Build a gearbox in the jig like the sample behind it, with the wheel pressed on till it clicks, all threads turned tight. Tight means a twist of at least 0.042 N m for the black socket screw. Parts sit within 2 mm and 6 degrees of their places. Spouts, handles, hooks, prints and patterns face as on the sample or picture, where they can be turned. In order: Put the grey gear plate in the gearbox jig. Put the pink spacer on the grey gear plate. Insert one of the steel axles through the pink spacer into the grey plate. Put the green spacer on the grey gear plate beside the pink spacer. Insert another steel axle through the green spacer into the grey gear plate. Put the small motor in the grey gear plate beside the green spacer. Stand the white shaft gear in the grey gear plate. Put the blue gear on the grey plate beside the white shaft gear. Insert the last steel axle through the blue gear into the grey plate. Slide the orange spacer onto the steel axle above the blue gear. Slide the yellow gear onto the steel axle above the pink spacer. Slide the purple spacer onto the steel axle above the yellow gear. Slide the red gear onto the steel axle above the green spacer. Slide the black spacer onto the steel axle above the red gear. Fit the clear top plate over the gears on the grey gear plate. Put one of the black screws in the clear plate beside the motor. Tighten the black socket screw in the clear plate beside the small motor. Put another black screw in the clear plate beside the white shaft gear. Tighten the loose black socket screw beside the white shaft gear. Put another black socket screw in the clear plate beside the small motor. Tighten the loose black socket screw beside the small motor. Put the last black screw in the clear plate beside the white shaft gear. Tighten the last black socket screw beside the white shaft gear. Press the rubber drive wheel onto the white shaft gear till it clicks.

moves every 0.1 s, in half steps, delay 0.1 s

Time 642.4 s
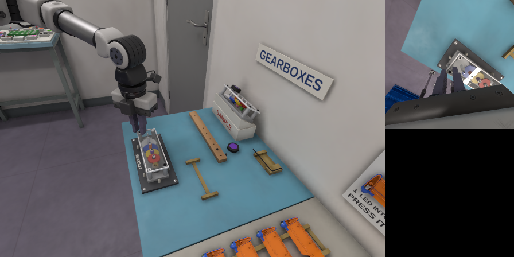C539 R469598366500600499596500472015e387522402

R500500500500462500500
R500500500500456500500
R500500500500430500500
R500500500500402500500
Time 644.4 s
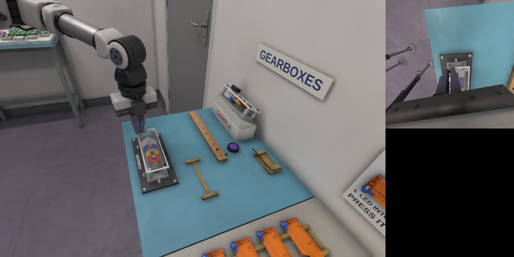C539 R469598366500600500595501532005e387524402

R500500500500618500500
R500500500500618500500
R500500500499620499500
R500500500499620499500
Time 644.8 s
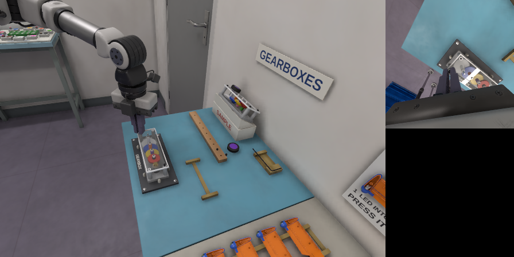C539 R469598366499600500587500451005e388521401

R500500500501620499500e500496500
R500500500501618499500
R500500500500618500500
R500500500500618500500
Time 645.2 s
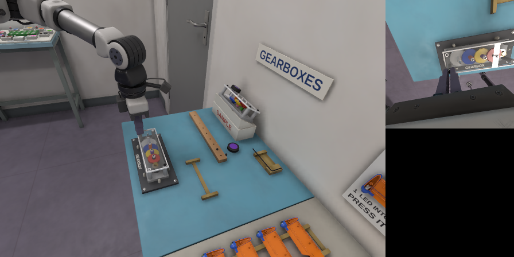C539 R469598366500600500523500403005e388519401

R500500500499620499500
R500500500499620499500
R500500500500618500500e500500500
R500500500500618500500
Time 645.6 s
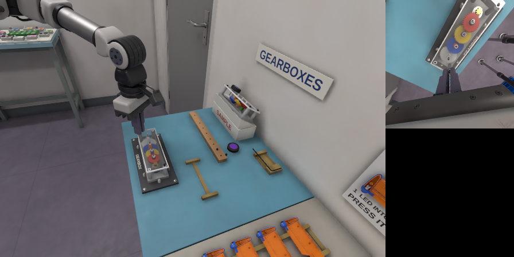C539 R469598366500600500443499418005e388518401

R500500500500620500500
R500500500500620500500
R501500499500618500500
R500500500499618499500
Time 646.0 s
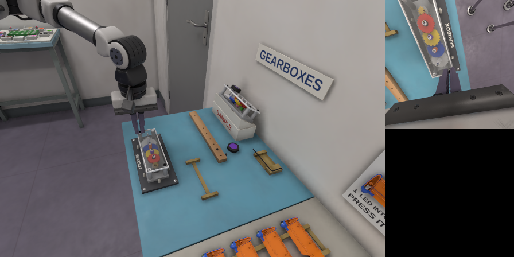C539 R469598366499600500401499486005e389516401

R500500500499618499500
R499500501501620499500
R500502500501620499500
R500502500500618500500e499500501
